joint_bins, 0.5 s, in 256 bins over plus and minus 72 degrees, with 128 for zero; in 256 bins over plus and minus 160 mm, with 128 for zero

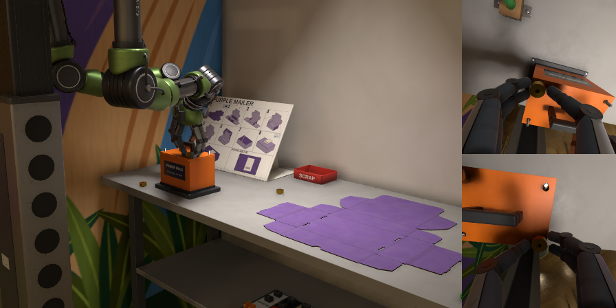R joints -16 -8 103 39 -91 97, 383 -64 946, 0 -1 -100, 20 -98 1, 28, tips 0 -23 145, 12 22 147, -12 22 147. L joints -14 0 95 36 -79 111, 462 62 945, 0 1 -100, 16 -99 -1, 25, tips 0 21 144, 12 -21 146, -12 -21 147. Torso joints 813. Base. Camera -584 -1236 1285, 68 70 -22, 72 -70 1

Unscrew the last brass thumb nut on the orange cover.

122 120 135 109 161 178 6 128 138 126 128 118 126 128 118 126 127 138 117 128 97 87 32 128 124 128 128 134 127 128 133 127 128 128 128 128
